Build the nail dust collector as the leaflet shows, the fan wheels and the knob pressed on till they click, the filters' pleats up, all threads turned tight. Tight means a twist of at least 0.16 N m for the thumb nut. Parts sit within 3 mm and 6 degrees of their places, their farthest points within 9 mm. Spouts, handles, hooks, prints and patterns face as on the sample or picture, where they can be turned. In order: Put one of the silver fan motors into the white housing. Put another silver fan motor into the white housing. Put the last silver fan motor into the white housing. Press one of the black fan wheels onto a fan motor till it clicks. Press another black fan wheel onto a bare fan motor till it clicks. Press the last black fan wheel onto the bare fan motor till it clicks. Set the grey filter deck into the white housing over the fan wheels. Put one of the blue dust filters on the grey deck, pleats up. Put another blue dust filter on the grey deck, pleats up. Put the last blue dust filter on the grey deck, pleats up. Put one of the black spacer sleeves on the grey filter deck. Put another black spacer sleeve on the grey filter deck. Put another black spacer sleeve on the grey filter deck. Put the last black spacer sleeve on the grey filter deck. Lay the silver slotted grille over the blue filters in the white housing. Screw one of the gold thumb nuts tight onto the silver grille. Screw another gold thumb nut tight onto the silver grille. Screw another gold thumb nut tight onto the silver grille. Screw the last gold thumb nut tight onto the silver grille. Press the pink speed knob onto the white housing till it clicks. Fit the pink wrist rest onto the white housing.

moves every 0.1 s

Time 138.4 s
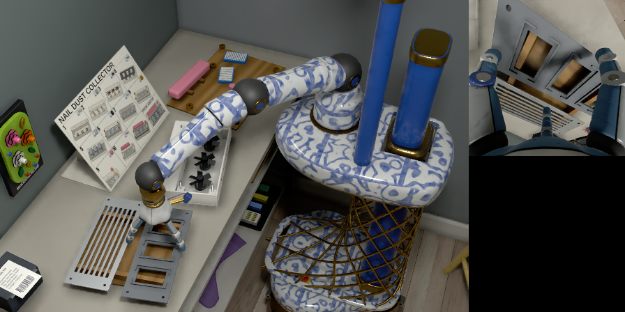C544 R448845525501600510484510402143t500417646i576544644m424544644e510754564

hold
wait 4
R504499503500500499500
R508499505
R507503505500501499500
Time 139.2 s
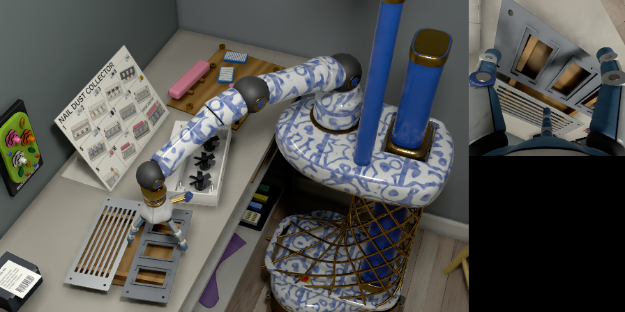C544 R450845526502599510484510402143t500416646i576544644m424544644e511751564

R503508502
R500512500500500499500
R500511500
R500510500
